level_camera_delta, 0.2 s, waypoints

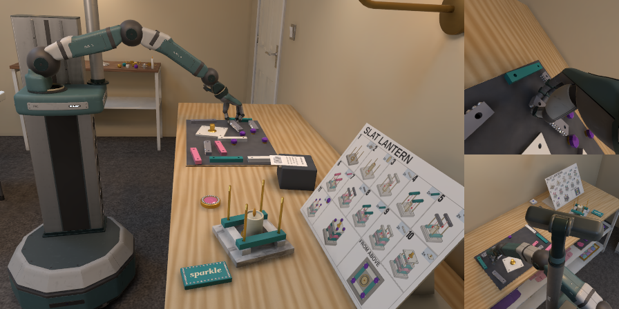R 27 512 1601, 3 100 -6, 94 -1 35, 17, tips 15 30 124, 21 61 125, 4 62 125. Base. Camera 545, 2 39 92, 100 -5 0

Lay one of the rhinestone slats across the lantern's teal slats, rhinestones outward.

R435433473500500500485t501517495i499489497m500495498 B500500500
